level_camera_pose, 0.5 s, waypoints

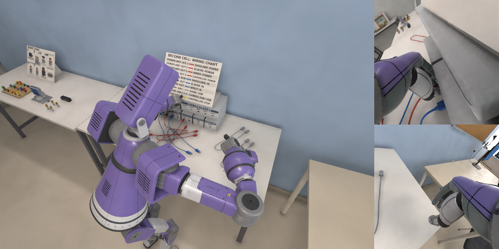R 276 920 656, 2 100 10, 100 -3 9, 25, tips 15 26 125, 24 67 125, 7 67 125, -10 40 66. L -184 1071 1235, 5 99 10, 90 0 -44, 7, tips 10 -36 123, 23 -58 126, 7 -58 125, -10 -43 56. Base. Camera 1113, -2 69 72, 100 3 0
R569730414502600510600497509025t500500500i500500500m500500500r500500500 L454768559505599510590500456007t500500500i500500500m500500500r500500500 B500500500

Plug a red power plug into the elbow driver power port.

R569730414502600509600497509026m500499500 L453768557506599509589499454000t510469486i498517493m499515492r500501500
